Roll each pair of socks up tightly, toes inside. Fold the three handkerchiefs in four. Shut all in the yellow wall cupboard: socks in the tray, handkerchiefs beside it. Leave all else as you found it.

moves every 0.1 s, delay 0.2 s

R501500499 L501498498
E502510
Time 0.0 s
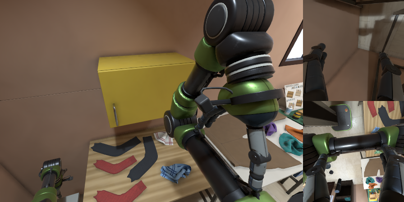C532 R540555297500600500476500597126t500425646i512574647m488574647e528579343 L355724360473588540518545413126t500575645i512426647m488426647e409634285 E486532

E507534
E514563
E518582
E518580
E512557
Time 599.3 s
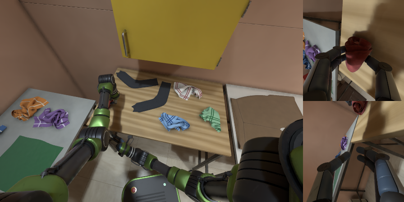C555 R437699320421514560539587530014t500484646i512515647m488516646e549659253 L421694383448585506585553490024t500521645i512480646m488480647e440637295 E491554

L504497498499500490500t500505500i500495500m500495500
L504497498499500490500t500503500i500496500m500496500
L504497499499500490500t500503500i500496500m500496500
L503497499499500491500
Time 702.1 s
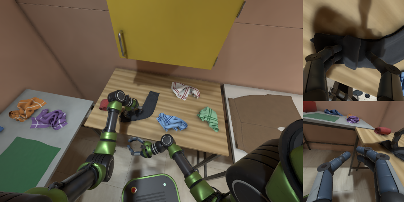C554 R471696318408521534528474592014t500484645i512515647m488515647e565653243 L472697371500600500595499532058t500539645i512464646m488464646e450648279 E491554

L496503497t500508500i500489501m500489501
L495503497t500508500i500487500m500488500
L495504497t500506500m500489500
L495504496t500506500i500489499m500489499
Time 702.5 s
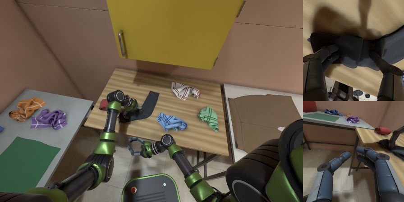C554 R471696318408521534528474592014t500484645i512515647m488515647e565653243 L471696370500600500595500532077t500549645i512455647m488455647e449648278 E491554

L495503496m500491500
L495503496t500506500i500490500m500490500
L495503497
L495504497t500506499i500492499m500491499
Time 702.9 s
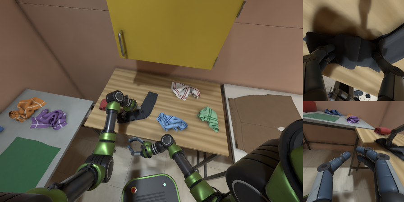C554 R471696318408521534528474592014t500484645i512515647m488515647e565653243 L469697370500600500595500532091t500554645i512446646m488447646e449648278 E491554

L495504497i500495499m500494499
L495503496t500502500i500496500
L495503496t500500501i500500501m500499500
L495503496t500501501i500501501
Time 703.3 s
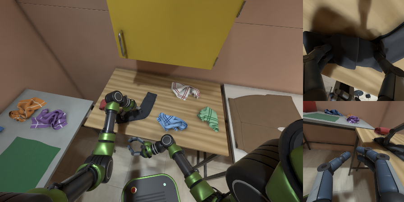C554 R471696318408521534528474592014t500484645i512515647m488515647e565653243 L468697370500600500595500532102t500559645i512440646m488441646e449648278 E491554

L495504497
L495504497t500504500i500498500m500496501
L495504497t500504500i500496500m500495501
L495504496t500507500i500493500m500492500
